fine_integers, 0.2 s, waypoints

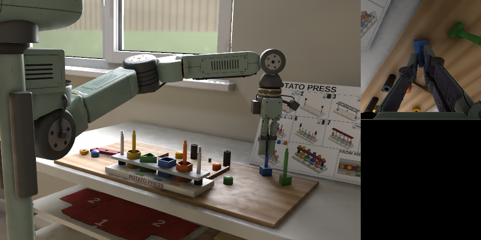R 789 -232 895, 0 0 -100, -72 -69 0, 9. Base. Camera -202 -748 1184, 75 63 -19, 65 -76 3
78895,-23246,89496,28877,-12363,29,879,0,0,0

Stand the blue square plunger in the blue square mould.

72174,-18469,93496,27328,-15419,-32,685,-39,9,0
